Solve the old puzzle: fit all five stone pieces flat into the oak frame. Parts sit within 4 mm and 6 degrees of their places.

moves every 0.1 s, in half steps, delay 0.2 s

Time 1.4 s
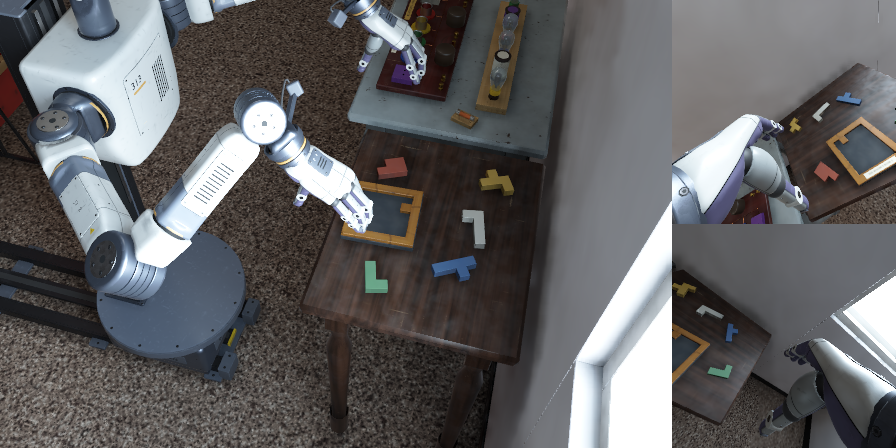C552 R498718432500600500596500472096t515488623i521606624m504606625r487607622l472604602e417718401 L526723526500600500404500528096t515512623i521394624m504394625r487393622l472396602e484712605

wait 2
Li501500500r500511501l500502501
Li502500500m501500500r500542494l502524507
Li502500500m502500500r502564467l506554496
Lr503552448l507561468
Lr502523455l504538454
Lr501503476l502512463
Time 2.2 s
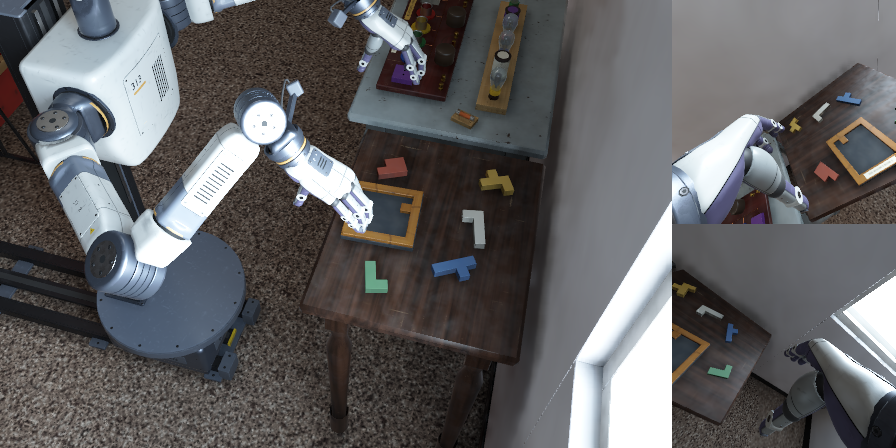C552 R498718432500600500596500472096t515488623i521606624m504606625r487607622l472604602e417718401 L526723526500600500404500528096t515512623i523395624m505394625r488436614l474422609e484712605

Ll500500483
Lr500500497
Lr500500498 B500500496
B500500487
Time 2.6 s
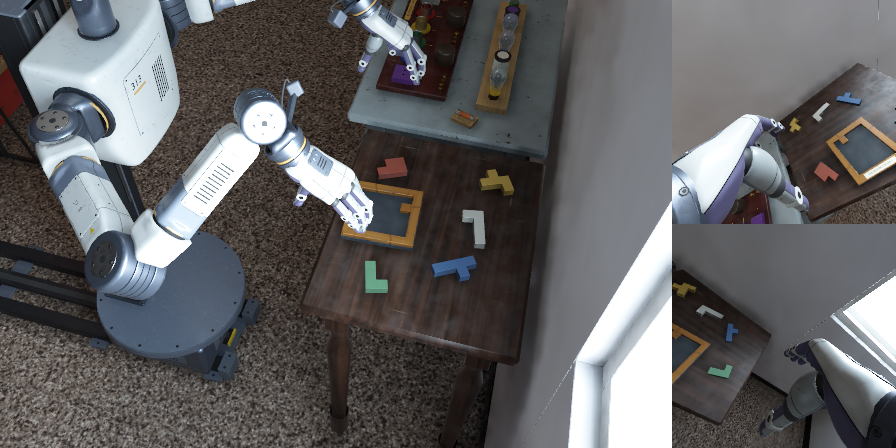C552 R498718432500600500596500472096t515488623i521606624m504606625r487607622l472604602e417718401 L526723526500600500404500528096t515512623i523394624m506394625r490460568l478461561e484712605

B500500473
B500500460
B500500448
B500500438
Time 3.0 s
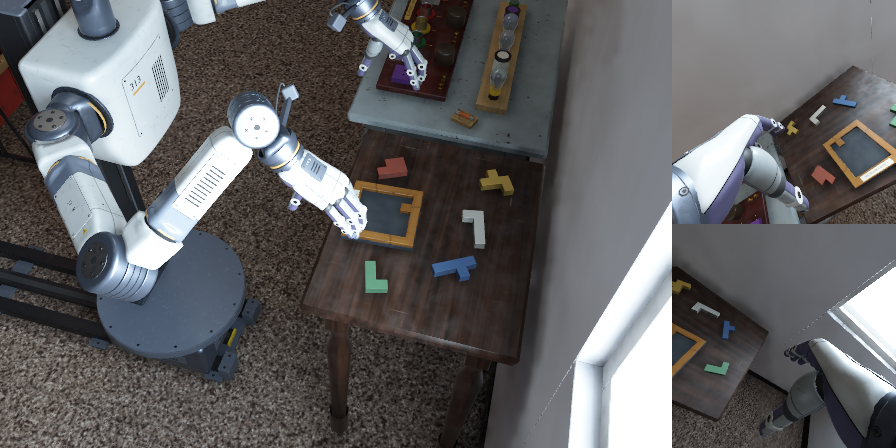C552 R494718427500600500595500469096t515488623i521606624m504606625r487607622l472604602e412718399 L526723520500600500405500531096t515512623i523394624m506394625r490460566l478462560e487712601

B500500430
B500500426
B500500424
B500500424
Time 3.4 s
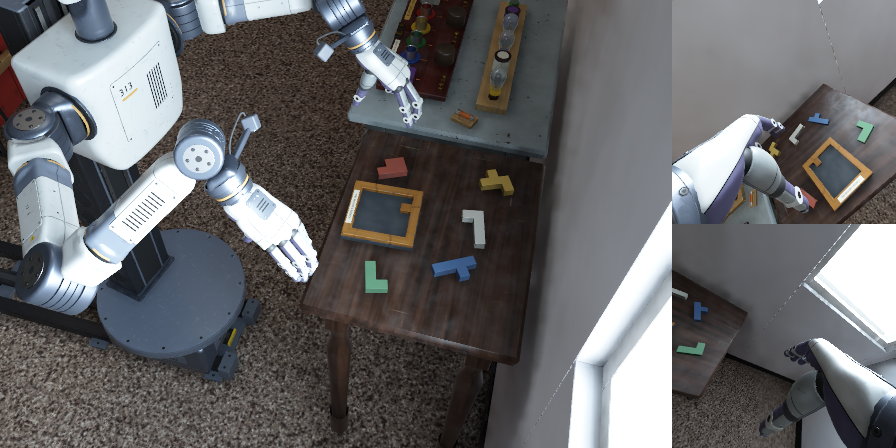C552 R473718407500600500588500452096t515488623i521606624m504606625r487607622l472604602e388718394 L521723493500600500412500547096t515512623i523394624m506394625r490460566l478462560e497712579

B500500426
B500500432
B500500439
B500500448
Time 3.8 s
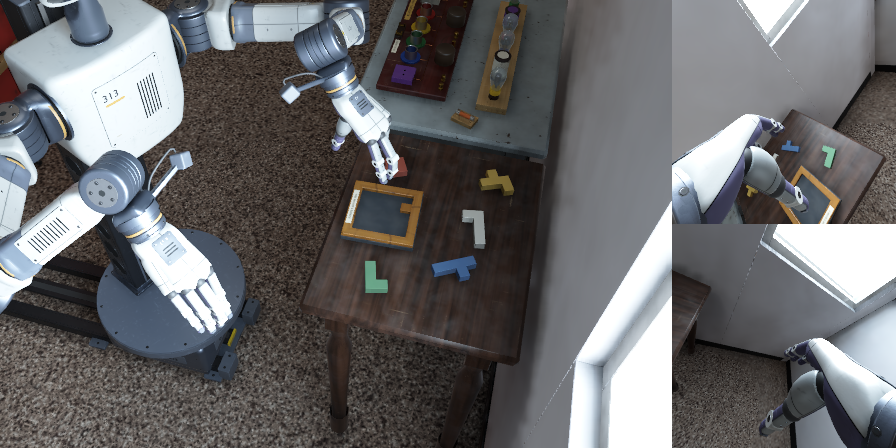C552 R443719387500600500575500434096t515488623i521606624m504606625r487607622l472604602e357718394 L508723460500600500425500566096t515512623i523394624m506394625r490460566l478462560e504712550

B500500460
B500500474
B500500487
hold
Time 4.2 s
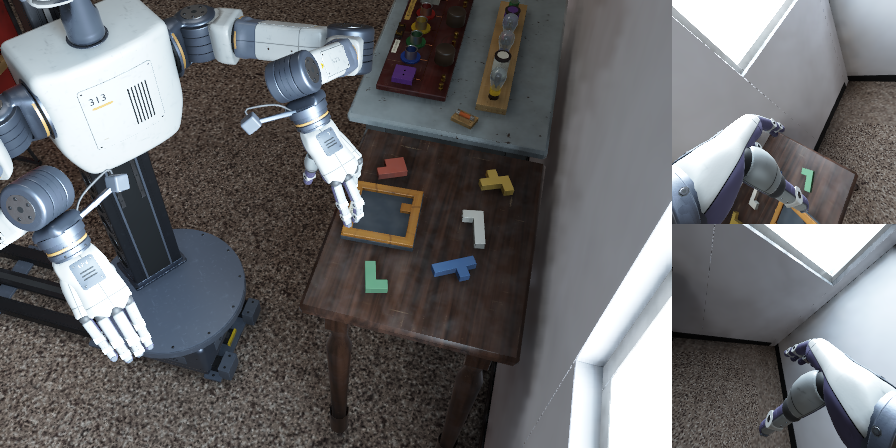C552 R419719377500600500564500423096t515488623i521606624m504606625r487607622l472604602e335718398 L495723439500600500436500577096t515512623i523394624m506394625r490460566l478462560e506712529

hold
hold
hold
hold
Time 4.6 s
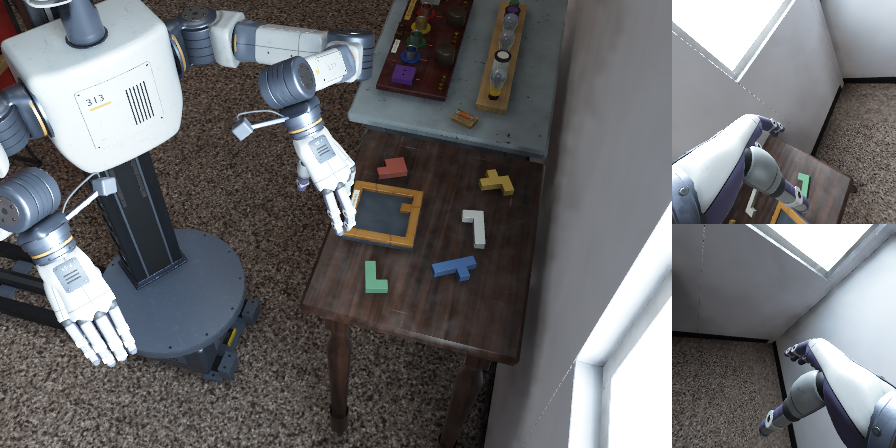C552 R416718377500600500562500422096t515488623i521606624m504606625r487607622l472604602e332718398 L493723437500600500438500578096t515512623i523394624m506394625r490460566l478462560e505712526

L510536506500486500500t500492501i501511501m500508500
L520576513500472500500t500488501i501515501m500512500
L528608520500460500500t500487501i500514500m500512500
L531620522500456500500t500488500i500511500m500512500
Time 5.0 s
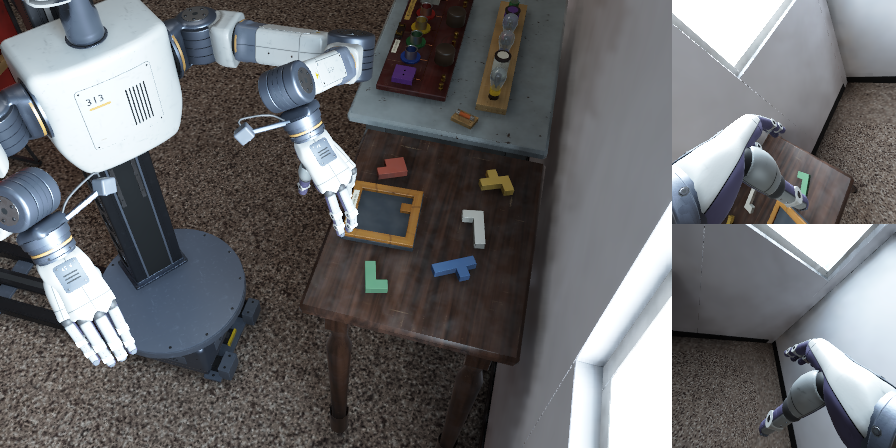C552 R415718377500600500562500422096t515488623i521606624m504606625r487607622l472604602e332718398 L494728438500600500433500574093t515508624i524401626m506398625r490460566l478462560e506713526

L533628523500452500500t500487500i500512500m500512500e506552520
L533628523500452500500t500487500i500513500m500512500
L536626525500452500500t500488500i500511500m500512500
L538624526500452500500t500490500i500505500m500511500
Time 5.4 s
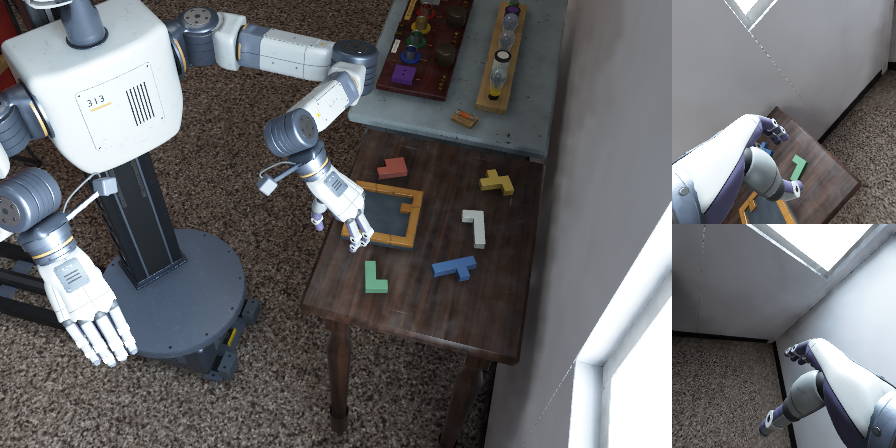C552 R415719377500600500562500422096t515488623i521606624m504606625r487607622l472604602e332718398 L501753442500600500413500549061t515492624i524418625m506414625r490460566l478462560e507724530

L545620530501454498500t500497500i500503500m500505500
L550610533501456498500t500498500m500503500e494544513
L550588533500464500500i500502500e497530517
L542564531500472500500t500492499i500505499m500505499r500500498l501499498
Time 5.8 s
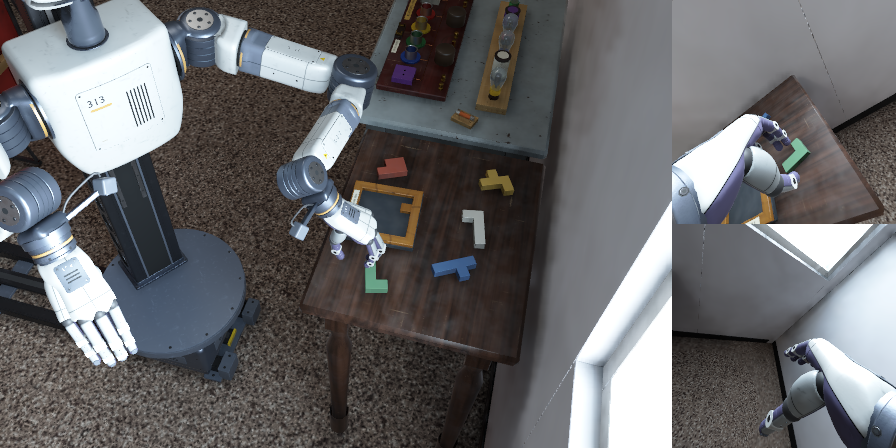C552 R415718377500600500562500422096t515488623i521606624m504606625r487607622l472604602e333718399 L510779448500600500402500517041t515482624i524426625m506425625r490460566l478462560e507736532

L525536520500484500500t500497500i500502500m500502500r500500499l501499499
L510510506t500499500i500499500m501500500
Lt500503500r500500501l500500501
Lt500502500
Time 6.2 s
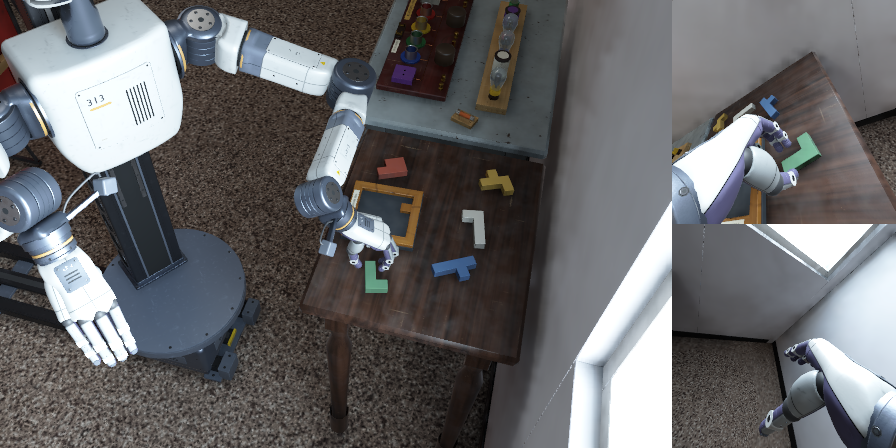C552 R416718377500600500562500422096t515488623i521606624m504606625r487607622l472604602e332718398 L517790453500600500400500500034t515477624i524429625m506428625r490460565l479461559e506741535

Lm500499500
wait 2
L498516499
L498532499
L500538500
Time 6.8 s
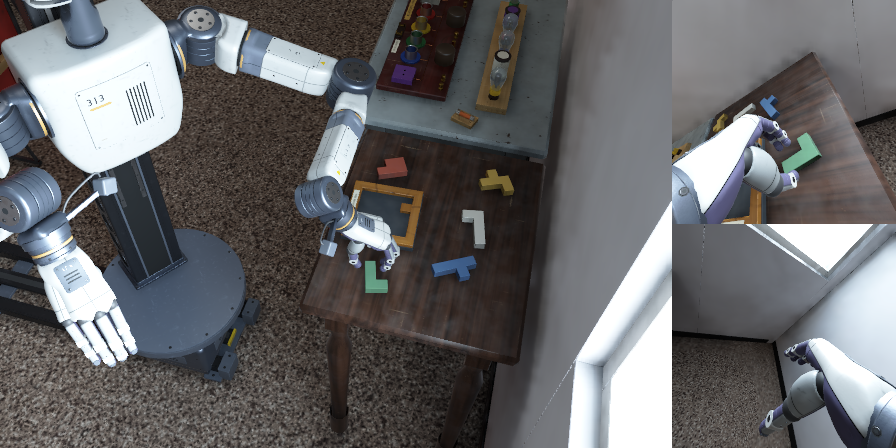C552 R415718377500600500562500422096t515488623i521606624m504606625r487607622l472604602e332718399 L517790453500600500400500500038t515480624i524427625m507426625r490460566l479461560e506741536

L502530501
L500518500
hold
L500500500
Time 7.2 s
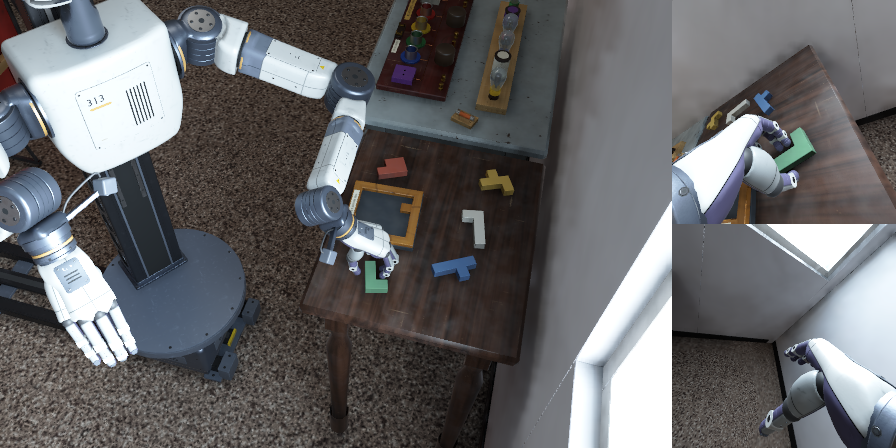C552 R416718377500600500562500422096t515488623i521606624m504606625r487607622l472604602e332718399 L517797453500600500400500500038t515480624i524427625m507426625r490460566l479461560e506744535

hold
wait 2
Lt500488500i500511500m500512500
hold
Lt500489500i500512500m500512500
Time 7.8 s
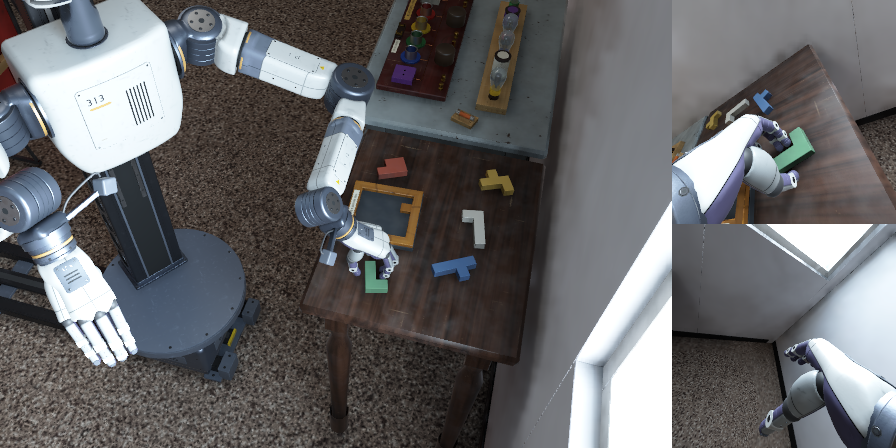C552 R415718377500600500562500422096t515488623i521606624m504606625r487607622l472604602e332718399 L517797453500600500400500500038t515480624i524427625m507426625r490460566l479461560e505745535

Lt500500499i500500499m500500499
Lt501495498i499501499m499500498r500500498l500500498
Lt501488496i499503498m499502497r500500497
L500486500m500504498l501500497
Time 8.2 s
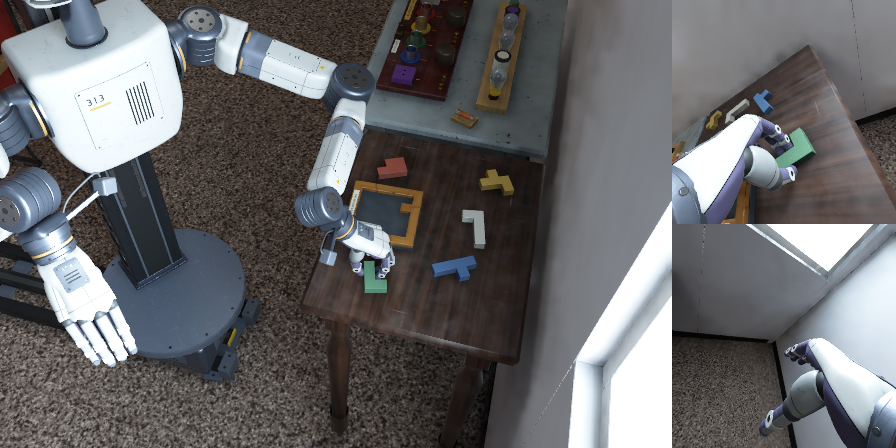C552 R415718377500600500562500422096t515488623i521606624m504606625r487607622l472604602e332718399 L517797453500600500400500500021t515472624i524436625m507436625r490460566l479461560e505745535

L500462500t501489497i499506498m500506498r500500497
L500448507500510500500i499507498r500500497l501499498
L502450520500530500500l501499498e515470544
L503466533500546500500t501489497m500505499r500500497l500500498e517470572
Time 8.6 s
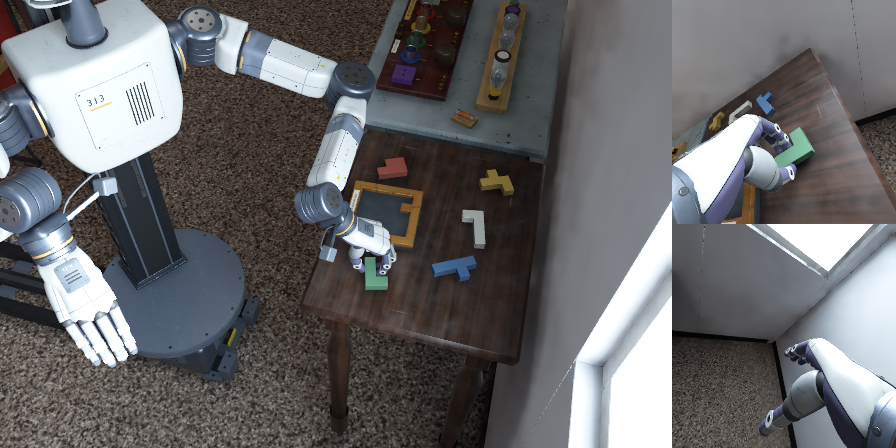C552 R415719376500600500562500422096t515488623i521606624m504606625r487607622l472604602e332718399 L517791453500600500400500503018t515470623i524436625m506436624r490460562l479460556e506742536

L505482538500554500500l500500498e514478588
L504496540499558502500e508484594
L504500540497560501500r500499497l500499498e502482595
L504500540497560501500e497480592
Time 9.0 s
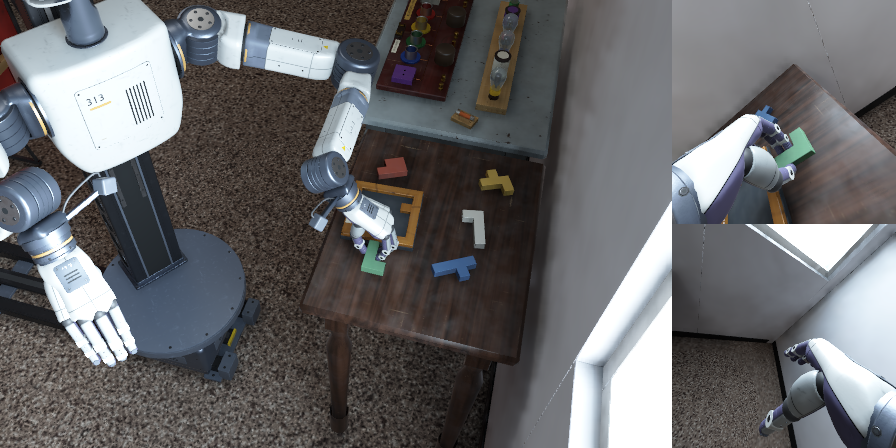C552 R415718377500600500562500422096t515488623i521606624m504606625r487607622l472604602e332718398 L518786460500600500406500534018t515470624i524436625m507436625r490460560l479460554e509738548

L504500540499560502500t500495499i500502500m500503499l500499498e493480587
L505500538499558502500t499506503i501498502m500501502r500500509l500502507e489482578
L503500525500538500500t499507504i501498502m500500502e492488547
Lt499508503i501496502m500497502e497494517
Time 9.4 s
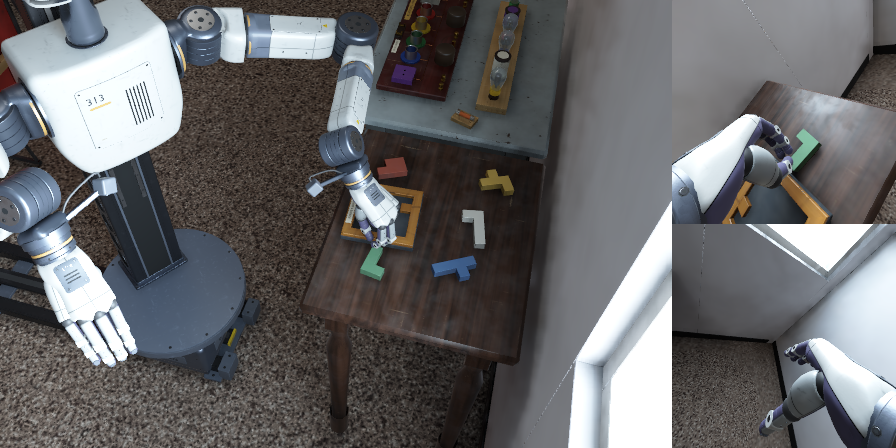C552 R415718377500600500562500422096t515488623i521606624m504606625r487607622l472604602e332718399 L518786468499600499429500570001t516458621i523442623m506442623r490459557l478459552e509734567

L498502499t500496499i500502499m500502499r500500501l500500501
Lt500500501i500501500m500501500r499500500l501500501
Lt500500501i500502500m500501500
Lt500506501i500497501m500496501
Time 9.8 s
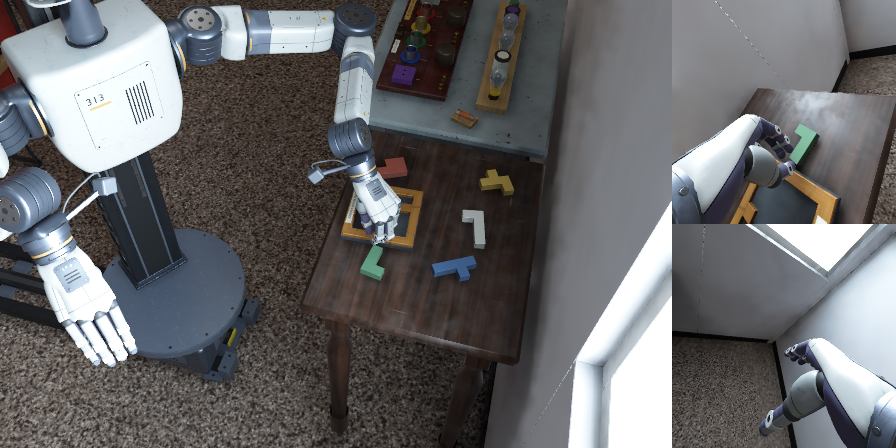C552 R415719376500600500562500422096t515488623i521606624m504606625r487607622l472604602e332718398 L519787470499600499437500578006t515463623i524441625m506442625r490460566l478461559e508733573

L500500496500488500500t500516500i500486500m500485500
L499502486500472500500i500486500
L500504477501460498500
L501506475501450498500
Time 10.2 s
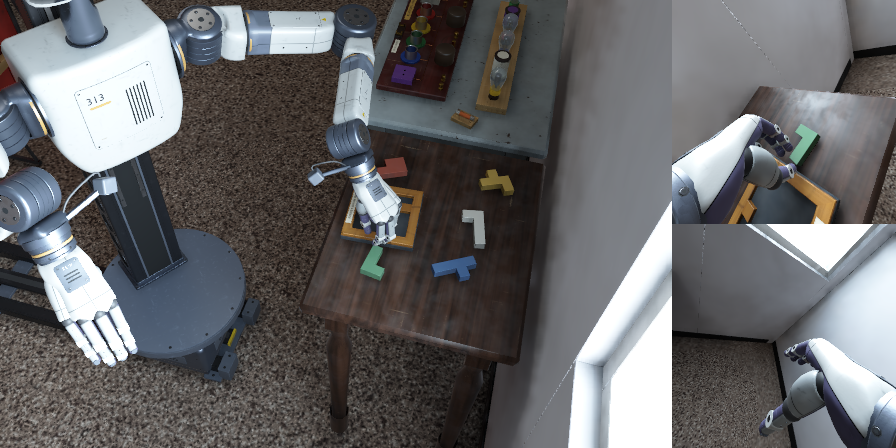C552 R415718377500600500562500422096t515488623i521606624m504606625r487607622l472604602e332718398 L519787469499600499430500572031t515476625i524430625m506430625r490460566l479461560e508734570

L502510478501452498500t500501500
L500516481501462498500
L500514488501476498500
L500508496
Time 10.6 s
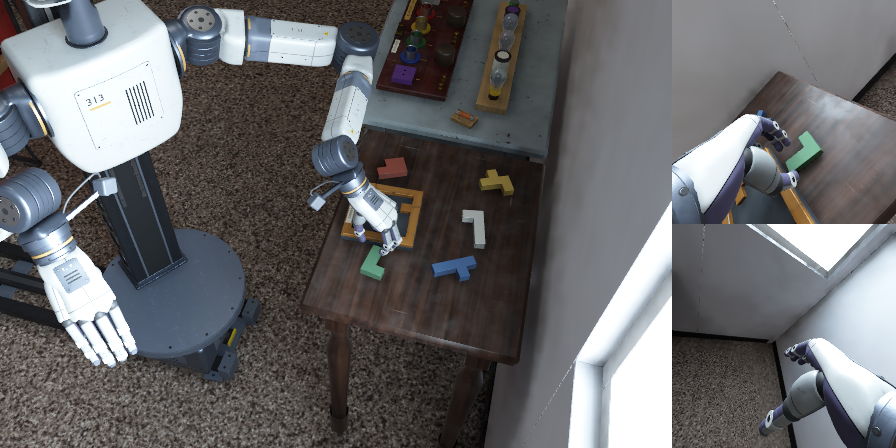C552 R415718376500600500562500422096t515488623i521606624m504606625r487607622l472604602e332718399 L519788464500600500413500549038t515480625i524427625m506427625r490460566l479461560e509737561

L500502500500498500500
hold
L500500500
hold
hold
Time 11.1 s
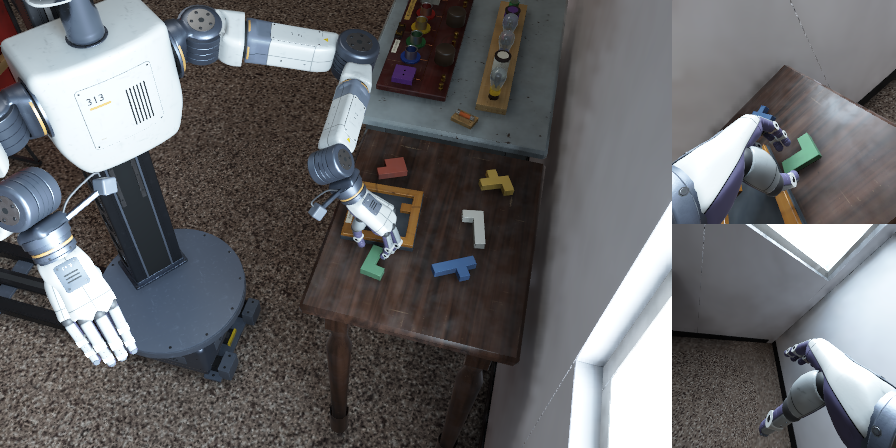C552 R415718377500600500562500422096t515488623i521606624m504606625r487607622l472604602e332718398 L519790463500600500409501542038t515480625i524427625m506427625r490460566l479461560e509739557

L500518500
L500534500
L500538500
L500530500e499504497
L500516500
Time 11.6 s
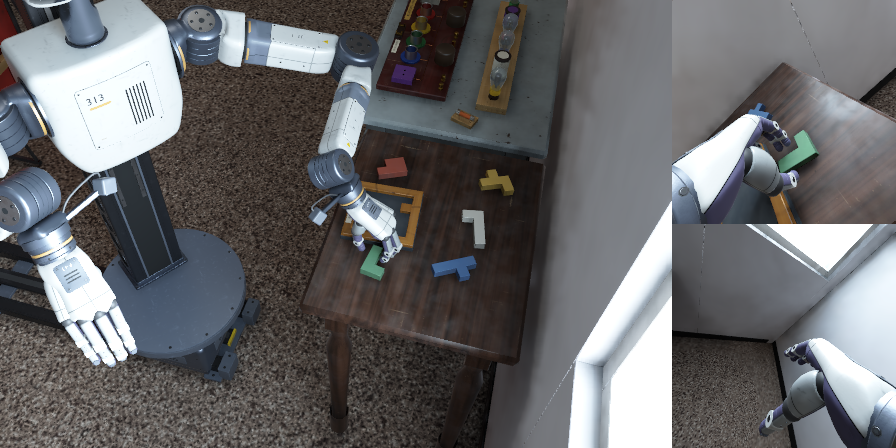C552 R415718377500600500562500422096t515488623i521606624m504606625r487607622l472604602e332718398 L519794463500600500409500542038t515480625i524427625m506427625r490460566l479461560e508740557

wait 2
L500500500
Lt500493500i500506500m500505500
Lt500487500i500512500m500511500
Lt500487500i500512500m500511500
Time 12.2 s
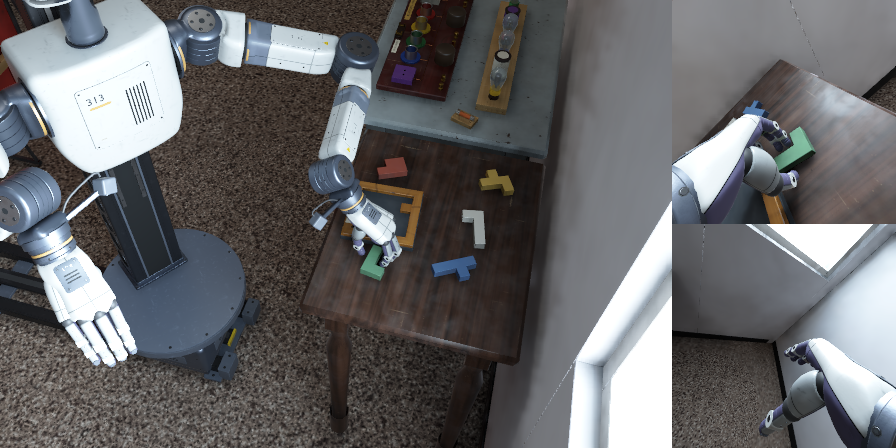C552 R415718377500600500562500422096t515488623i521606624m504606625r487607622l472604602e332718399 L519797463501600500409501542038t515480625i524427625m506427625r490460566l479461560e508740557

Lt500497499i500503500m500502500
Lt501495498i499501499m500501499r500500499l500499499
Lt501489496i499503498m500503498r500500497l500500497
L500496500t502486496i499506498m499506498l501500497
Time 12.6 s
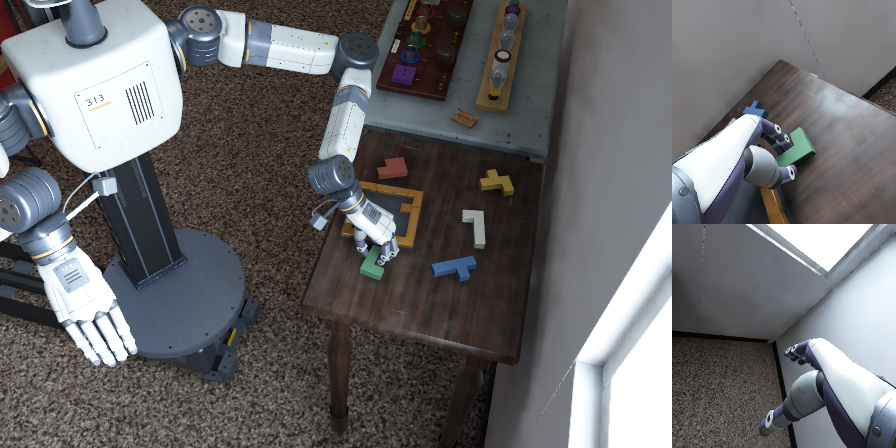C552 R415718377500600500562500422096t515488623i521606624m504606625r487607622l472604602e332718399 L519797463501600500409501542020t515471625i524436626m507435626r490460566l479461560e508740557

L500474500r500500497l501500497
L501452503500504500500t501488497i499507498r500500497l501499497
L502446513500520500500m500506498
L501458524499540502500r500500497l500500498
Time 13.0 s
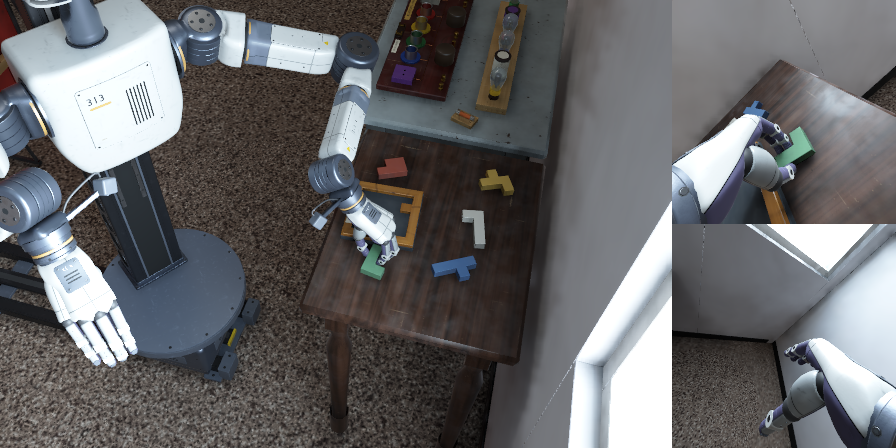C552 R416719377500600500562500422096t515488623i521606624m504606625r487607622l472604602e332718399 L519794463500600500409500542018t515469624i524435625m506435625r490460563l479461556e509739557

L503474533499552502500r500499497l500500498
L503490537499558502500
L501500536499560502500r500499497l500499498
L501500536499560502500
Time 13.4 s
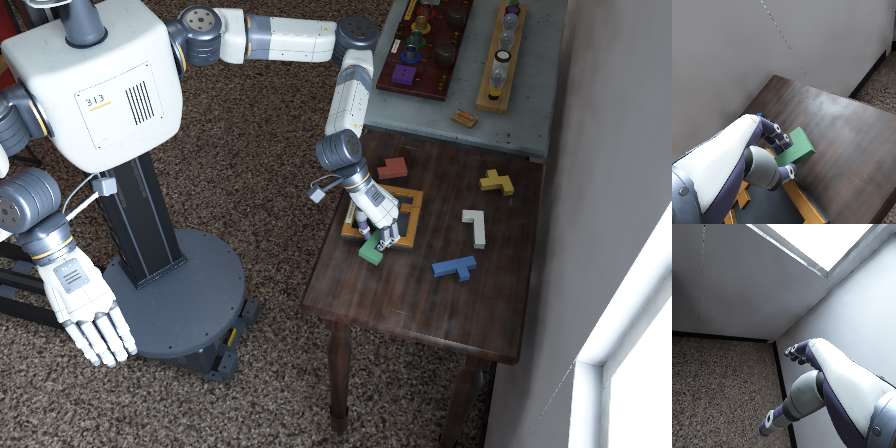C552 R415718377500600500562500422096t515488623i521606624m504606625r487607622l472604602e332718399 L519787468500600500422500562018t515469624i523435625m506435625r490460560l479460554e508735567

L503500537499560502500
L505500538497560501500r500499499l500499499
L503500537497560501500
L503500537499560502500
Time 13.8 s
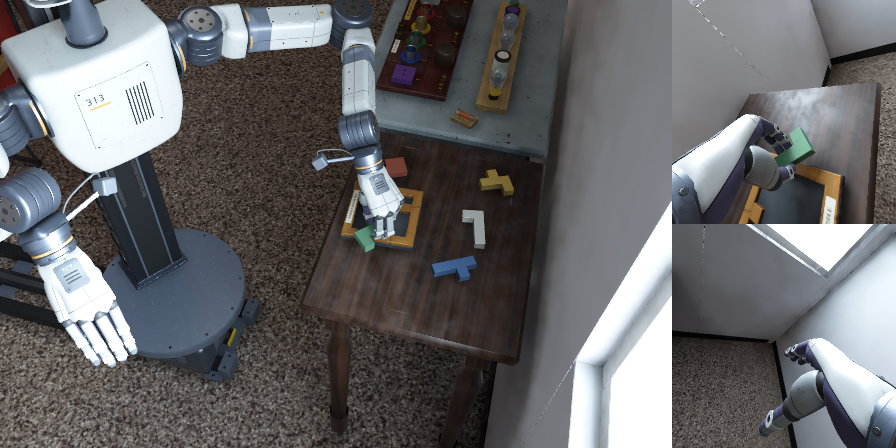C552 R415718377500600500562500422096t515488623i521606624m504606625r487607622l472604602e332718399 L520787475499600500455500589018t515469624i523435625m506435625r490459557l478459552e506731580

L501500536502560501500
L501502533502556501500
L502510527499546502500
L500518519499534502500e500500500
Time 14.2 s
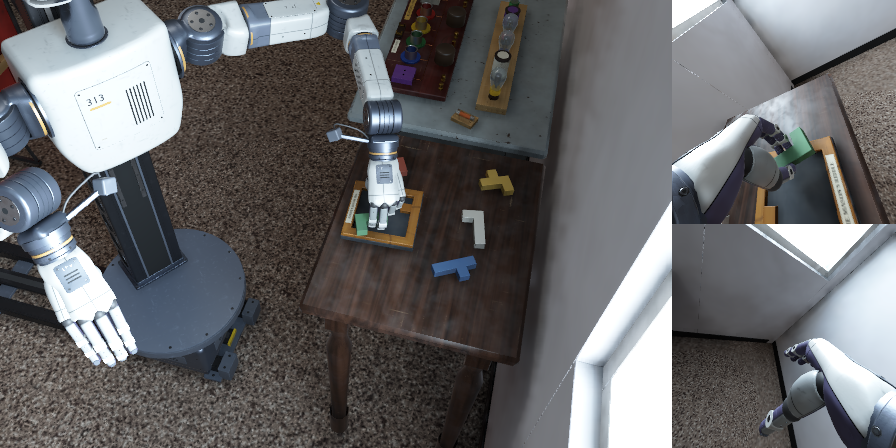C552 R415718377500600500562500422096t515488623i521606624m504606625r487607622l472604602e332718399 L520787483498600500496500600018t515469624i523435625m506435625r490458556l478459551e504729586

L499516509499520502500e501498498
hold
hold
Lt500488497r500499499
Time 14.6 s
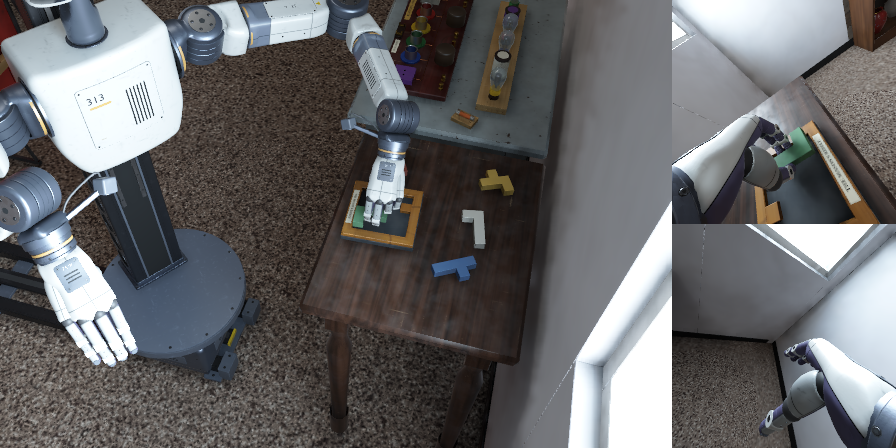C552 R416718377500600500562500422096t515488623i521606624m504606625r487607622l472604602e332718398 L520789487497600500521501598018t515469624i523435625m506435625r490458556l478459551e504729586

hold
hold
L500500500
hold
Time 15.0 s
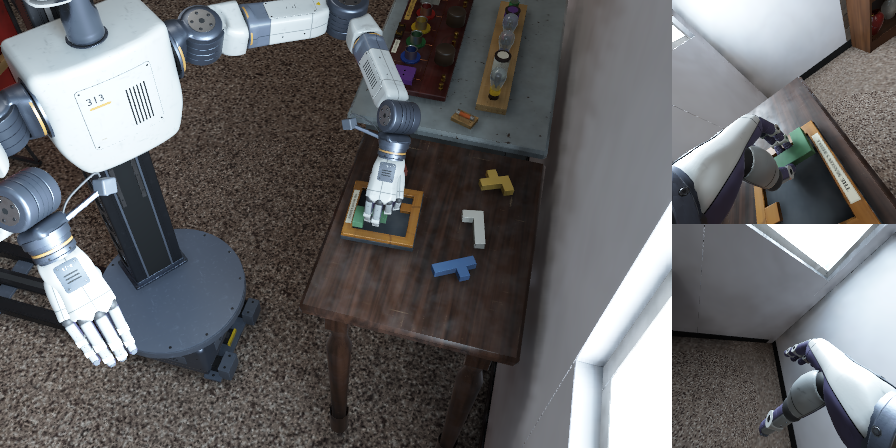C552 R415718377500600500562500422096t515488623i521606624m504606625r487607622l472604602e332718399 L520790487496600500522501598018t514469624i523436625m506435625r490457556l478459551e504729586

hold
L501502503
L503504507501500498500
L504506509
L501508506
L499510502
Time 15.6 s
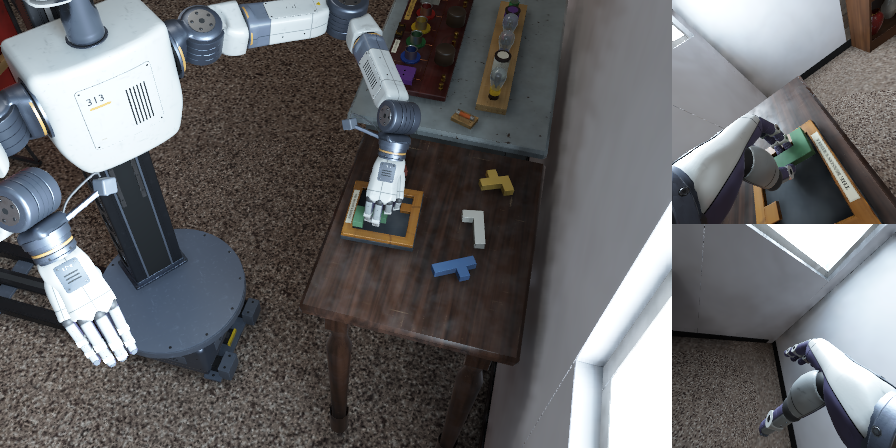C552 R415718377500600500562500422096t515488623i521606624m504606625r487607622l472604602e332718399 L521790488497600500522501598018t514469624i523436625m506435625r490457556l478459551e503729586

L498512499
L498512499
L496510500500498500500
L496508500
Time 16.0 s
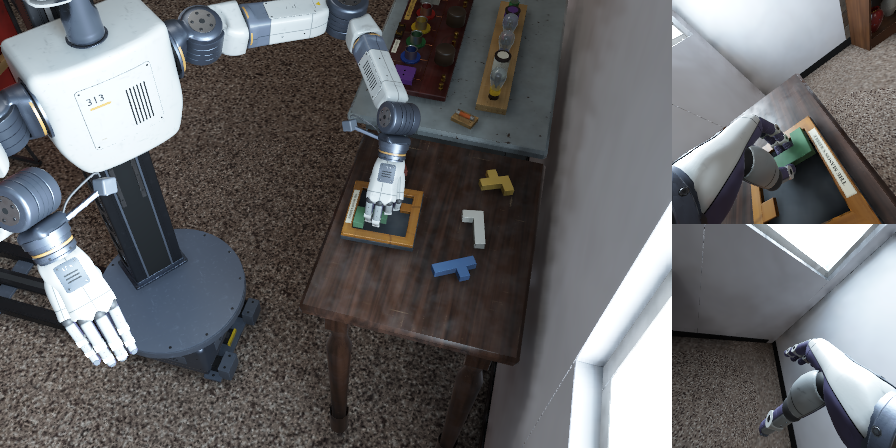C552 R415718377500600500562500422096t515488623i521606624m504606625r487607622l472604602e332718399 L521792488497600500522500598018t514469624i523436625m506435625r490457556l478459551e503730587

L498508499
L500506500
L500504500
hold
